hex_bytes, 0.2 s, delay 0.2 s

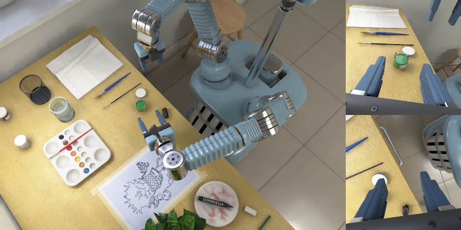R -77 905 618, 0 100 0, 90 0 45, 54. L -79 930 403, -41 34 85, 90 0 43, 57. Camera 1024, 0 91 41, 100 0 0

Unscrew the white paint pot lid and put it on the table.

8008008008008008006BC8047FE808800800800644
